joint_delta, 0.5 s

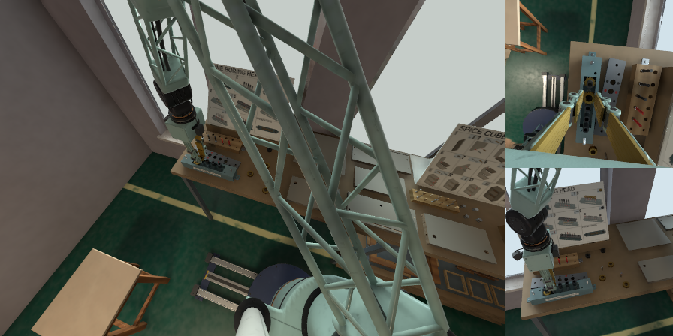R joints -57 44 107 0 29 -31, 445 633 107, 1 1 -100, 100 -4 1, 30. Torso joints 225. Base. Camera 46 233 781, 52 18 -84, 33 -94 0

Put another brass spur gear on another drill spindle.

R500530496498483502510 B500500500
